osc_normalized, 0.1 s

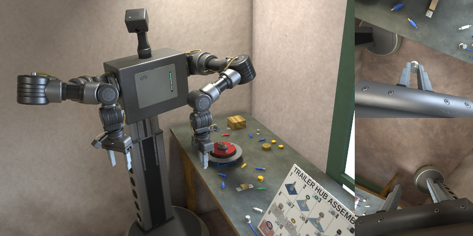R 381 -330 296, 0 0 -100, -87 -49 0, 62. L 448 11 187, 0 0 -100, 99 -15 0, 17. Base. Camera 1419 -686 971, -77 47 -43, 55 83 -9

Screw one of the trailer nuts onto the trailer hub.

[0.000, 0.000, 0.000, 0.000, 0.000, 0.000, -0.12, 0.000, 0.000, 0.000, 0.000, 0.000, 0.000, 0.82, 0.012, 0.000, 0.095]
